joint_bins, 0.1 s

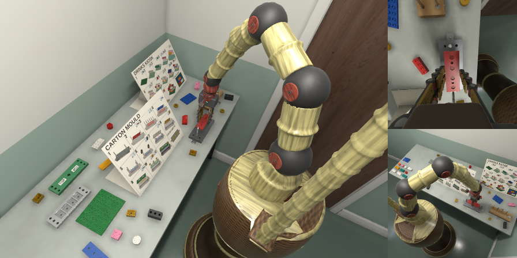R joints 30 19 41 93 0 27 51, 470 -255 87, -1 1 -100, -99 -15 1, 39. Torso joints 303. Base. Camera 99 542 993, 31 -58 -75, -81 -58 11

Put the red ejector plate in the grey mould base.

128 131 129 126 128 125 128 0 128 128 128 128
